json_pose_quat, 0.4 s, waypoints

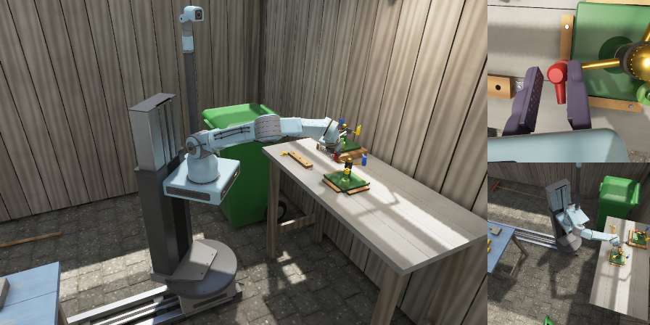R 679 205 132, 31 47 -82, 83 -55 0, 26. Base. Camera 656 -1247 832, -26 84 -48, 96 30 0
{"arm": {"position": [0.679, 0.205, 0.132], "rotation": [0.142, -0.842, -0.450, -0.261], "gripper": 0.026}, "base": [0.000, 0.000, 0.000]}

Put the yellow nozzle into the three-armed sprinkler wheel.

{"arm": {"position": [0.672, 0.193, 0.163], "rotation": [0.143, -0.842, -0.450, -0.261]}}
